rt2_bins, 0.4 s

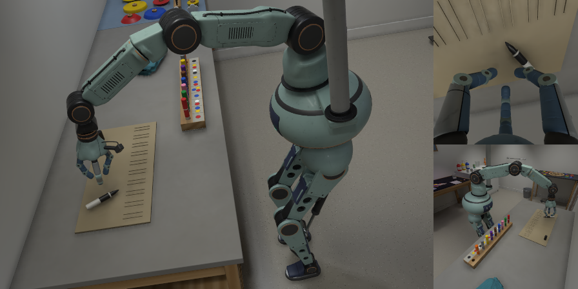R 666 200 858, 10 5 -99, 66 74 11, 35, tips 0 -26 147, 23 13 147, -22 13 147. Base. Camera 226 1161 1720, 4 -77 -64, -99 5 -13

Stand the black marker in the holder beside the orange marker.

0 127 152 105 124 126 180 191 128 128 128 128 128 128 128 128 128 128 128 128
